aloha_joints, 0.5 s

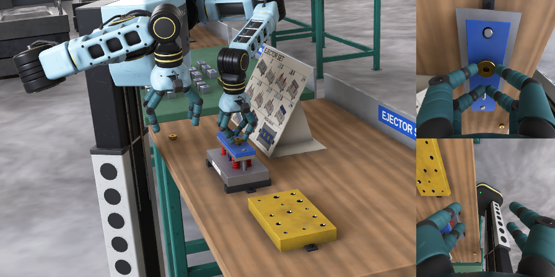R joints 99 118 -82 129 -75 108 -17, 245 -435 1117, -7 12 -99, -86 -52 0, 70, tips 19 -44 131, 19 43 131, -19 43 131, -19 -43 131. L joints 93 -2 -109 104 -87 73 -42, 285 -70 949, -5 7 -100, -83 -55 0, 20, tips 18 19 131, 19 -18 131, -19 -7 127, -19 6 127. Torso joints 776. Base. Camera 702 -1615 1521, -29 90 -34, 96 28 -8
[1.631, -0.034, -1.908, 1.812, -1.526, 1.281, -0.739, 0.18, 0.018, 0.019, 0.131, 0.019, -0.018, 0.131, -0.019, -0.007, 0.127, -0.019, 0.006, 0.127, 1.731, 2.060, -1.424, 2.255, -1.306, 1.882, -0.296, 0.63, 0.019, -0.044, 0.131, 0.019, 0.043, 0.131, -0.019, 0.043, 0.131, -0.019, -0.043, 0.131, 0.776, 0.000, 0.000, 0.000]

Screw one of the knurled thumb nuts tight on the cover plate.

[1.666, -0.046, -1.927, 1.811, -1.594, 1.278, -1.963, 0.05, 0.018, 0.008, 0.127, 0.019, -0.002, 0.125, -0.019, -0.003, 0.126, -0.019, 0.003, 0.126, 1.732, 2.059, -1.422, 2.254, -1.305, 1.884, -0.294, 0.63, 0.019, -0.044, 0.131, 0.019, 0.043, 0.131, -0.019, 0.043, 0.131, -0.019, -0.043, 0.131, 0.776, 0.000, 0.000, 0.000]
